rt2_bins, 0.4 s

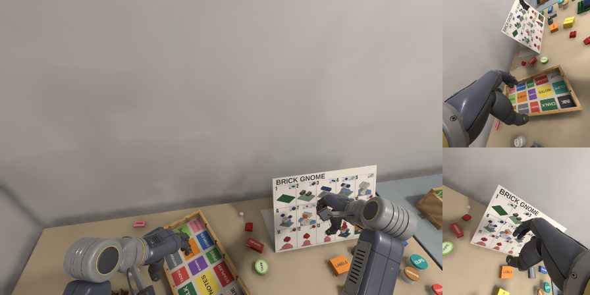R 409 -376 266, 1 2 -100, 98 -19 0, 48, tips 15 15 124, 23 78 125, 7 78 125, -10 40 66, -22 39 59. L 361 79 265, 0 0 -100, -63 78 0, 75, tips 15 -2 124, 24 -92 125, 6 -92 125, -10 -41 66, -21 -40 59. Base. Camera 116 -14 853, 75 -12 -65, -15 -99 0

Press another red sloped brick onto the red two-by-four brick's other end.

0 178 184 146 127 129 119 128 128 128 128 128 128 128 128 128 128 128 128 128 128 128 128 128 128 128 128 128 128 56 128 128 128 128 128 128 128 128 128 128 128 128 128 128 128 128 128 128
